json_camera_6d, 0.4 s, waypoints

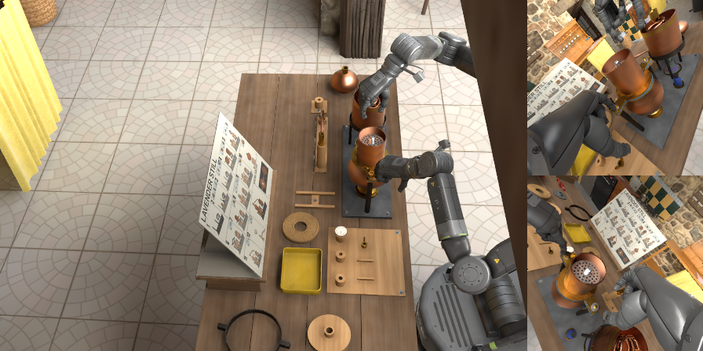R 338 -197 1944, 5 66 75, -91 34 -24, 27, tips 15 18 125, 15 76 125, 7 43 75, -10 40 66, -21 39 60. L 372 14 1870, -7 57 82, 78 54 -30, 48, tips 15 -3 125, 18 -89 126, 6 -44 74, -10 -41 66, -22 -39 59. Base. Camera 1636, -5 -66 -75
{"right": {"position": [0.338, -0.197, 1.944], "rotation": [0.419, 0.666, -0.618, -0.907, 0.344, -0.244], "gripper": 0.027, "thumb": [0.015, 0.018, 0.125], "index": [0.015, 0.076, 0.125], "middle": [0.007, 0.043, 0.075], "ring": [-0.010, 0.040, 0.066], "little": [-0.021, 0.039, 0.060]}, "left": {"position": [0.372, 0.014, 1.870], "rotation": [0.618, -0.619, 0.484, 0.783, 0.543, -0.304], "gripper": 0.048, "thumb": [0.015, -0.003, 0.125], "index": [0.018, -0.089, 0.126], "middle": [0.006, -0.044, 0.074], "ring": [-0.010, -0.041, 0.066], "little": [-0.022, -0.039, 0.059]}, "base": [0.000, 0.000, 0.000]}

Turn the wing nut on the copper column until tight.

{"right": {"position": [0.331, -0.169, 1.885], "rotation": [0.417, 0.667, -0.617, -0.907, 0.345, -0.240], "gripper": 0.027, "thumb": [0.015, 0.017, 0.125], "index": [0.015, 0.076, 0.125], "middle": [0.007, 0.043, 0.075], "ring": [-0.010, 0.040, 0.066], "little": [-0.021, 0.039, 0.060]}, "left": {"position": [0.368, 0.013, 1.848], "rotation": [0.573, -0.636, 0.517, 0.816, 0.505, -0.283], "gripper": 0.045, "thumb": [0.015, -0.003, 0.125], "index": [0.005, -0.083, 0.124], "middle": [0.006, -0.044, 0.073], "ring": [-0.010, -0.041, 0.066], "little": [-0.022, -0.039, 0.059]}, "base": [0.000, 0.000, 0.002]}
